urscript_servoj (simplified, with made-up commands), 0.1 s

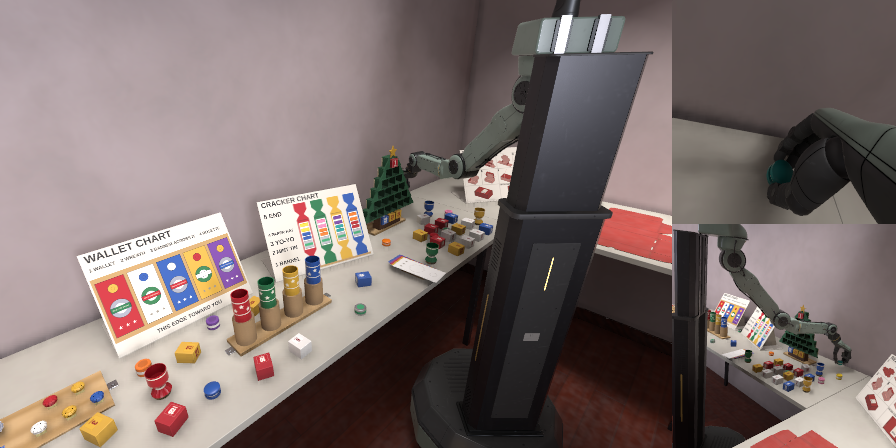R joints -21 39 49 -5 -50 8, 779 271 61, 1 0 -100, 97 25 1, 30, tips 19 29 149, 31 78 150, 8 80 149, -14 49 72. Torso joints 699. Base. Camera -1038 575 727, 91 3 -42, 2 -100 -2
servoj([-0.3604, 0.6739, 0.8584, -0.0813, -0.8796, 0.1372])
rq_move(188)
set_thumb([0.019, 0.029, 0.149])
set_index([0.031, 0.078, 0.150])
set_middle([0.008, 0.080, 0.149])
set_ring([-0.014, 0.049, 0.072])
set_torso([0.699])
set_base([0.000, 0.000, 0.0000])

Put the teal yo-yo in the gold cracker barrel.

servoj([-0.3587, 0.6277, 1.0554, -0.0797, -1.0391, 0.1410])
rq_move(221)
set_thumb([0.020, 0.040, 0.147])
set_index([0.030, 0.072, 0.149])
set_middle([0.007, 0.075, 0.148])
set_ring([-0.014, 0.050, 0.069])
